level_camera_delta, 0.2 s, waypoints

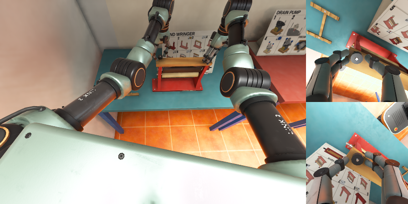R 324 433 521, 1 100 0, -75 0 -66, 37, tips 0 -28 146, 12 26 147, -12 26 147. L 43 433 548, 1 100 1, 90 -1 44, 37, tips 0 28 146, 12 -26 147, -12 -26 147. Base. Camera 692, 0 88 48, 100 0 0

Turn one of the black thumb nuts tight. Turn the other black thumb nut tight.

R499500500500451500499t500499499i500499500m500500500 L500500500500451500501t500500500i500500500m500499500 B500500500
